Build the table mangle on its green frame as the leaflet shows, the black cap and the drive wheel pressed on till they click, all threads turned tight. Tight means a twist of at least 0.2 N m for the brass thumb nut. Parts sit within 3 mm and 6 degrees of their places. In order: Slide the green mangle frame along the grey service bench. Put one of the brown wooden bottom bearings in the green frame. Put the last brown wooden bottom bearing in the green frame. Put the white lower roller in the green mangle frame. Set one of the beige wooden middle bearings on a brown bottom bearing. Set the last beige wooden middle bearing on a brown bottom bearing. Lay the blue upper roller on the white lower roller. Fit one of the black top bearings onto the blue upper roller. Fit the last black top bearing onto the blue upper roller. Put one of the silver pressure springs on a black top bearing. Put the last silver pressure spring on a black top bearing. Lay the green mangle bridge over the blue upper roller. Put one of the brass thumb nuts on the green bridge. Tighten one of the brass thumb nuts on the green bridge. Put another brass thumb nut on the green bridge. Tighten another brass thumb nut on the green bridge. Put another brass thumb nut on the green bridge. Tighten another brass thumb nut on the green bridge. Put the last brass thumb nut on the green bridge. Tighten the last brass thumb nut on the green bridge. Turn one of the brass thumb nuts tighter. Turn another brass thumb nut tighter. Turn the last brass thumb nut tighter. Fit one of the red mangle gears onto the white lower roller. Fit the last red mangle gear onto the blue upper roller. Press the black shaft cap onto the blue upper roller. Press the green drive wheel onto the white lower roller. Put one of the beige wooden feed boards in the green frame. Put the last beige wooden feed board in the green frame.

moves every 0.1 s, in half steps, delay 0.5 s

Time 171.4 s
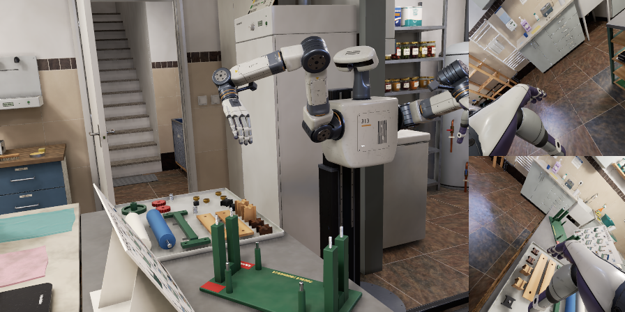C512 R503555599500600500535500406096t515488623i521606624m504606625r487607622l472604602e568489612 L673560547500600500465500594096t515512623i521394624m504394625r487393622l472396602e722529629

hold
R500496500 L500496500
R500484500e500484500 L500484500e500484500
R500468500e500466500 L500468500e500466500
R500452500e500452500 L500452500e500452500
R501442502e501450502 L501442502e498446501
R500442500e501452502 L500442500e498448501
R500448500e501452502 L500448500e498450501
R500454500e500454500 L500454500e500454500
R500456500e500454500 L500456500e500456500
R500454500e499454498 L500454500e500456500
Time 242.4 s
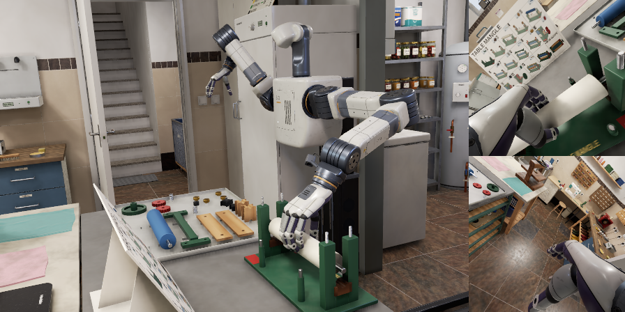C512 R479528800500600500407500464096t515488623i521606624m504606625r487607622l472604602e493462735 L533599478500600499592500538042t515482624i521425625m504425626r488425621l473428609e614531541

L501506502
L501506502
L501508502
L501506502
L501508502
L501506502
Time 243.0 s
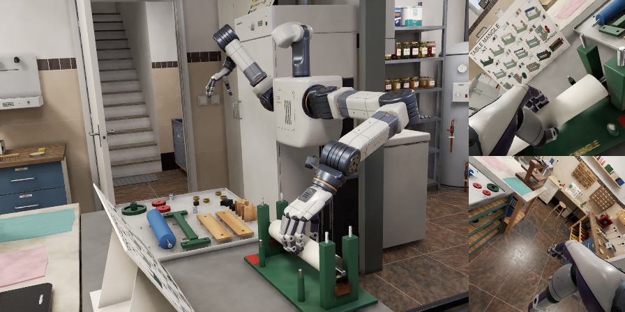C512 R479528800500600500407500464096t515488623i521606624m504606625r487607622l472604602e493462735 L533600478501600499592500538042t515482624i521425625m504425626r488425621l473428609e613531540

L501508502
L499506503
L499506503
L498506501
L500506500
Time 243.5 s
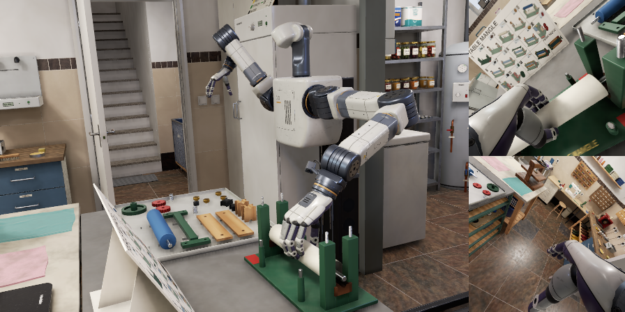C512 R479528800500600500407500464096t515488623i521606624m504606625r487607622l472604602e493462735 L533603478500600499592500539042t515482624i521425625m504425626r488425621l473428609e612532540

L501502502
hold
hold
hold
hold
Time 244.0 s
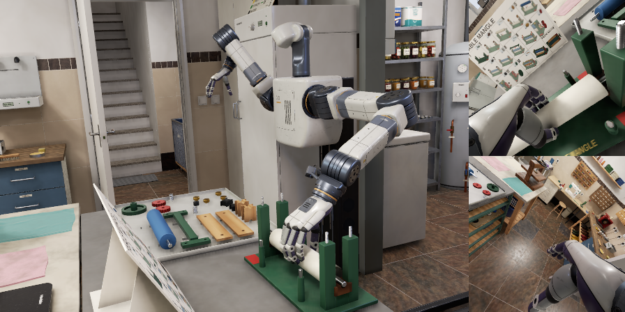C512 R479528800500600500407500464096t515488623i521606624m504606625r487607622l472604602e493462735 L533606478501600499592500539042t515482624i521425625m504425626r488425621l473428609e612532540

hold
hold
hold
hold
hold
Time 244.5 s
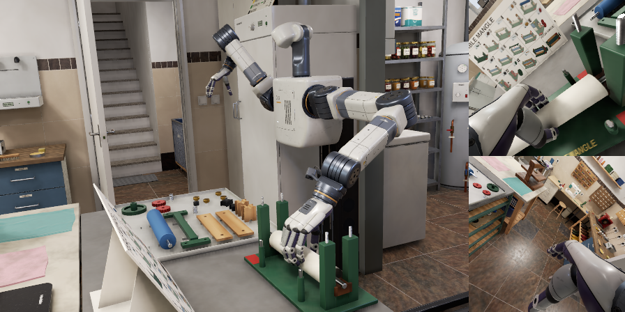C512 R479528800500600500407500464096t515488623i521606624m504606625r487607622l472604602e493462735 L533607478500600499592500539042t515482624i521425625m504425626r488425621l473428609e611532540

hold
hold
hold
hold
hold
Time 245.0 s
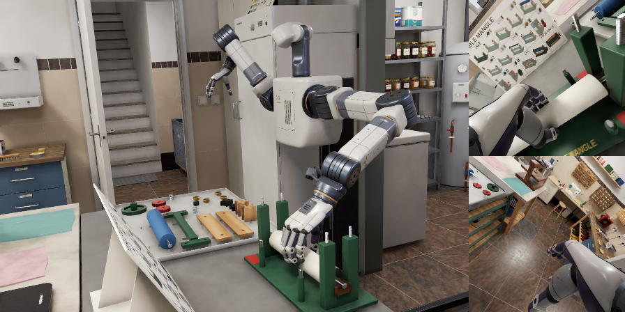C512 R479528800500600500407500464096t515488623i521606624m504606625r487607622l472604602e493462735 L533607478501600499592500539042t515482624i521425625m504425626r488425621l473429609e611532540

L501500502t500467490i499518496m500510497r501505499l500501500
Lt500488498i500506499m500504499r500502500
Lt500501500i500499500m500499500r500499500l500499500
Lt500503500i500497500m500497500r500497500l500497500
L500496500t500504500i500495500m500495500r500495500l500494500
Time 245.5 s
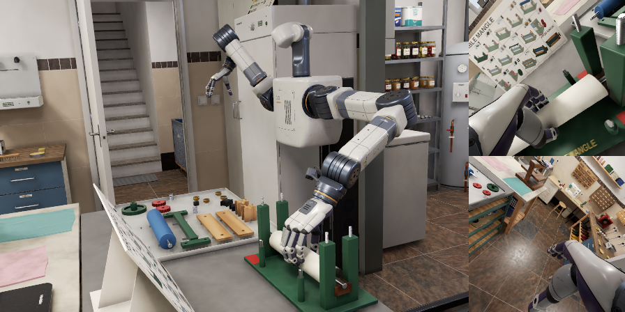C512 R479528800500600500407500464096t515488623i521606624m504606625r487607622l472604602e493462735 L533607478501600499592500539042t515482624i521425625m504425626r488425621l473429609e611532540

Lt499511500i500488500m500489500r500489500l500486500
Lt499508500i500491500m500493500r500493500
Lt499504500i500497500m500497500
L500496500t500499500
L500462500t500498500
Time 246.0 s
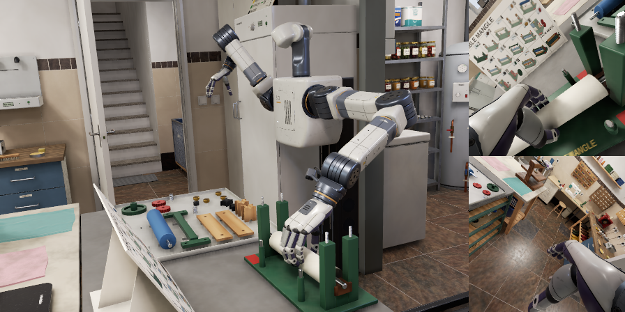C512 R479528800500600500407500464096t515488623i521606624m504606625r487607622l472604602e493462735 L533607478500600499592500539047t516485624i521423625m504423626r488423622l473427609e611532540

L501422502
L501388502
L500376504500502500500t500495500i500505500m500506500r500505500l499506500
Re499500498 L496378516500506500500e516500507
L489388534500514500500i500505500r500505500l500506500
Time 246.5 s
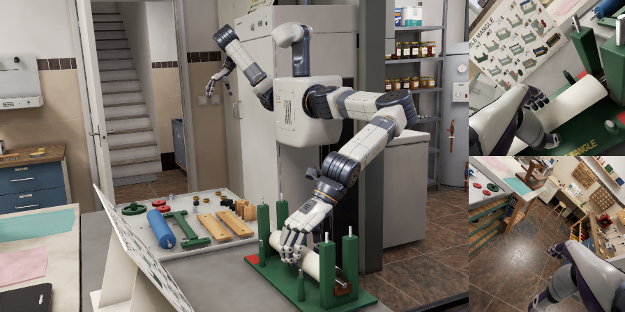C512 R479528800500600500407500464096t515488623i521606624m504606625r487607622l472604602e493462735 L533607478500600499592500539062t515492625i521415625m504415626r488415622l473414609e611532540

L479410563500526500500t500496500i500505500m500505500r500505500l500504500
L473434589502536499500t500496500i500505500r500505500
L468450606502542499500t500496500
L468458608502544499500m500502500
L466466609502544499500t500490499i500506499m500503499
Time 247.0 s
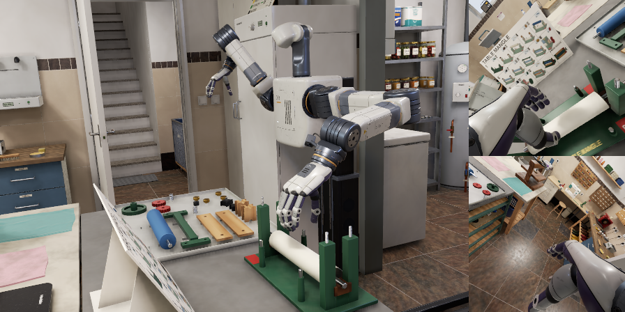C512 R480528800500600500407500464096t515488623i521606624m504606625r487607622l472604602e493462735 L533583479500600498593500537054t515488625i521419626m504420626r488418622l472418609e616530542

L466474609503544501500t500499500i501500500m500500499
L466480609503544501500i500499500
L466486609503544501500m500498500
L466492609502544499500
L466500609502544499500
